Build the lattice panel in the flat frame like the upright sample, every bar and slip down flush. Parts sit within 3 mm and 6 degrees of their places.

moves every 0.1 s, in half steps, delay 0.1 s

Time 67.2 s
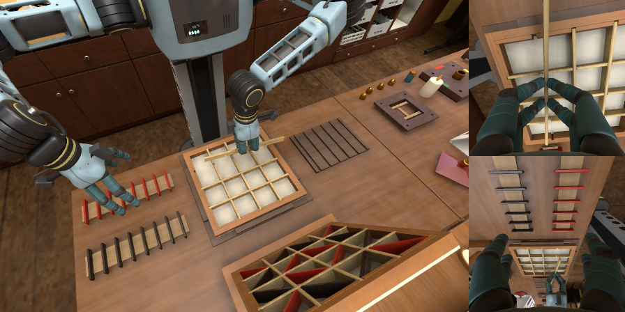C555 R436612311527595512459500591112t519434631i519566631m481566631r481434631e372556363 L506637353502600501530501405000t518506630i519491631m481492631r481507630e561556397

L469516495
L488508498
hold
hold
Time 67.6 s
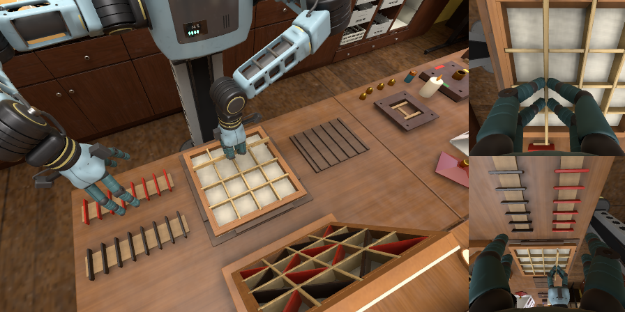C555 R436612311527595512459500591112t519434631i519566631m481566631r481434631e372556363 L498640351502600501541500409000t518506630i519491631m481492631r481507630e555558394

hold
Lt500476485i500540467
hold
L503500504
hold
L503500504
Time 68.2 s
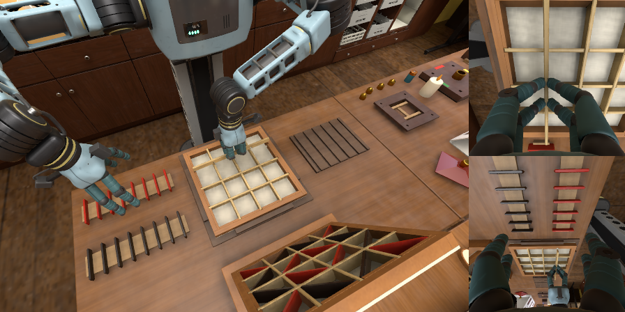C555 R436612311527595512459500591112t519434631i519566631m481566631r481434631e372556363 L498640351502600501541500409000t518506630i519491631m481492631r481507630e555558394

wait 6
L501502504502498500500
L501506504
L501512504
L500512502
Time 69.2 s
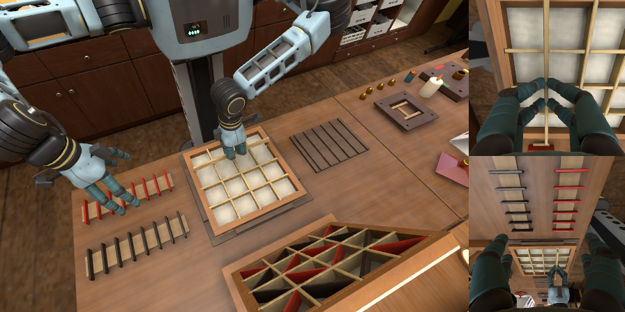C555 R436612311527595512459500591112t519434631i519566631m481566631r481434631e372556363 L498641351502600501541500409000t518506630i519491631m481492631r481507630e555559393

L498510500
L496506501498500500500
L496506501498500502500
L498506502497500505500
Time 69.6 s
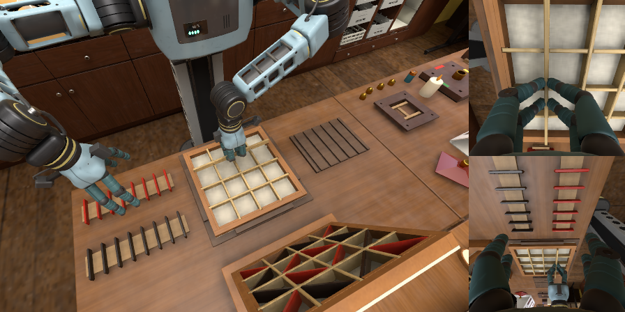C555 R436612311527595512459500591112t519434631i519566631m481566631r481434631e372556363 L498643351502600502542501409000t518507630i519491631m481491631r481507630e554560393

L498508502
L500510502
L500512502498500502500
L498514502
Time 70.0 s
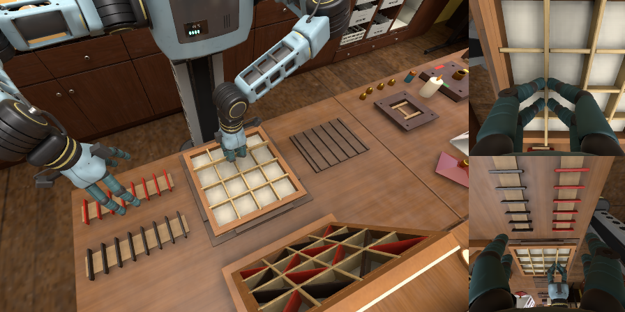C555 R436612311527595512459500591112t519434631i519566631m481566631r481434631e372556363 L498644351500600501541500409000t519507630i519491631m481492631r481507630e555560393

L498514502
L498514502
L498510502
L498506502
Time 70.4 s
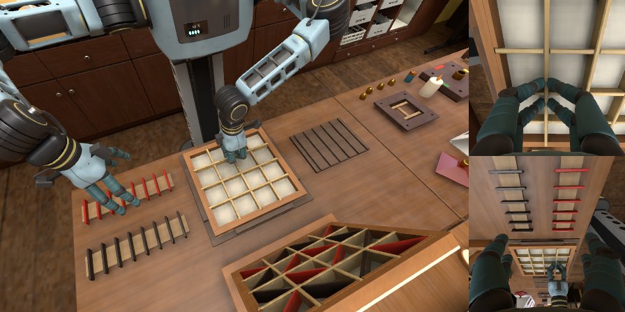C555 R436612311527595512459500591112t519434631i519566631m481566631r481434631e372556363 L498647351499600500541500409000t519507630i519491631m481491631r481507630e555562394

hold
hold
R503502506498492502500t500507500i500493500m500493500r500507500 Lt500483491i500531480m500529481r500473482
R506506509497484507500t500512500i500488500m500488500r500512500 L498500502t500495498i500510496m500509496r500491496
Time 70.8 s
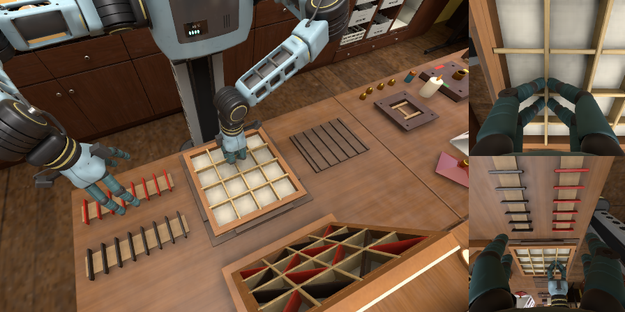C555 R436612311527595512459500591112t519434631i519566631m481566631r481434631e372556363 L498647351500600500541500409000t519507630i519492631m481492631r481507630e555562393

R510512513494474511500t500511500 Lt500501500i500499500m500499500r500501500
R512514514492468513500t500511499i500489499m500489499r500511499 L500498502t500503500i500496500m500496500r500503500
R513516516490464514500t500511500i500489500m500489500r500511500 L500498502t500505500i500495500m500495500r500505500
R513516518490462514500t500511500i500489500m500489500r500511500 L500494502t500506500i500494500m500494500r500506500
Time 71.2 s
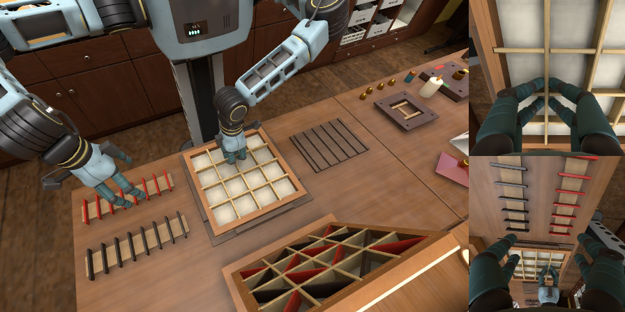C555 R437614313519597512446500584087t519449631i519552631m481552631r481448631e374555362 L498647351500600500541500409005t519510631i519489631m481489631r481510631e555562393

R513516520490462512500t500512500i500488500m500488500r500512500 L500482502t500505500i500496500m500496500
R515516520488462512500t500512500i500489500m500489500r500511500 L500466502i500498500m500498500
R515518518488462512500t500512500i500489500m500489500r500511500 L503448504
R513518518487462510500t500512500i500488500m500488500r500512500 L503428504
